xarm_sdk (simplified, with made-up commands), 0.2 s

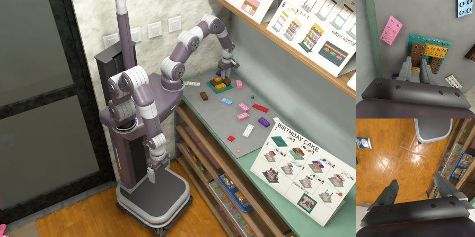R 326 -253 965, 0 0 -100, 0 100 0, 94. L 139 624 894, 0 1 -100, -42 -91 -1, 24. Base. Camera 977 -924 2231, -44 56 -70, 79 61 -2
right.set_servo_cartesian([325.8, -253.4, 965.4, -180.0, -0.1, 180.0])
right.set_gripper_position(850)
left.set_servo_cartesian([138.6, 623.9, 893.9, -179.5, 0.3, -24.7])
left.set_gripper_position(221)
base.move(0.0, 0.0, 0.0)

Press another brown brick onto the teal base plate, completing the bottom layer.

right.set_servo_cartesian([325.8, -253.2, 965.4, -180.0, -0.1, 180.0])
left.set_servo_cartesian([137.7, 624.5, 885.8, -179.6, 0.3, -24.2])
left.set_gripper_position(131)
